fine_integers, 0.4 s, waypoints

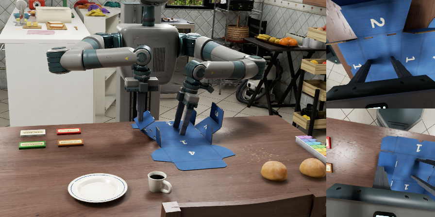R 582 -160 76, -1 0 -100, 2 100 0, 0. L 578 14 17, 0 -21 -98, 100 -2 0, 76. Base. Camera 2174 -563 672, -90 28 -32, 28 96 5
58227,-15984,7645,-314,-31364,58,0,57763,1407,1674,21305,20935,-2215,7600,0,0,0

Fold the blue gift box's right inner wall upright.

58382,-11717,9468,-304,-31361,7,0,57710,1343,32,21332,20894,-2243,7600,1,9,1
